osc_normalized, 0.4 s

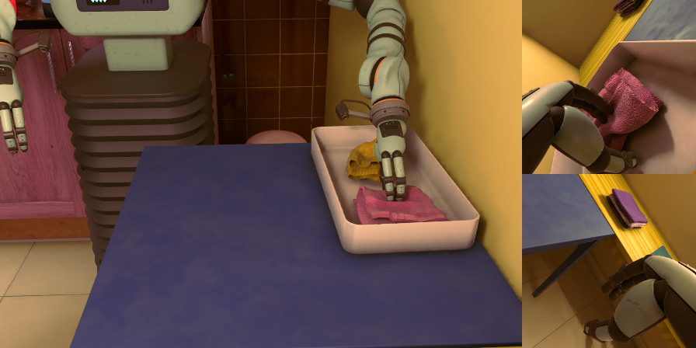R 456 -107 922, 1 0 -100, 94 34 1, 38, tips 12 14 105, 18 65 105, 3 65 105. L 483 485 828, 26 7 -96, -96 8 -26, 50, tips 13 -8 104, 18 -72 105, 3 -69 105. Base. Camera 1234 259 1271, -88 2 -48, 2 100 -1

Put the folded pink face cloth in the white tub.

[0.000, 0.000, 0.000, 0.000, 0.000, 0.000, 0.07, 0.000, 0.000, 0.000, 0.000, 0.000, 0.000, 0.000, 0.000, 0.000, -0.009, 0.000, 0.019, 0.000, 0.000, 0.000, -0.15, 0.000, -0.006, -0.003, 0.000, 0.018, 0.000, 0.000, 0.000, 0.000, 0.000, 0.000, 0.000]
